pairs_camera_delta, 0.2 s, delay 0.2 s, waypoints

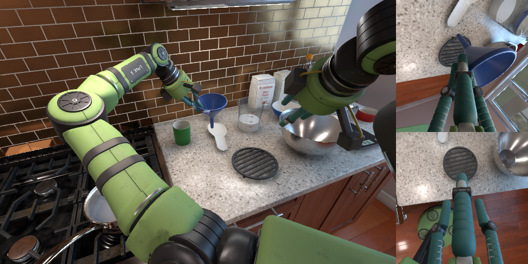R 211 -43 427, -1 26 96, 66 -72 21, 46. L 0 -88 689, 55 54 64, 20 -82 53, 8. Camera 552, -3 -82 -57

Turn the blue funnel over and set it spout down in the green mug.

R: position x=+0 y=+0 z=+1 rotation rx=+0.0 ry=-0.2 rz=+0.6 | L: position x=-94 y=-30 z=+50 rotation rx=-4.4 ry=-13.2 rz=-8.8 grip=-8
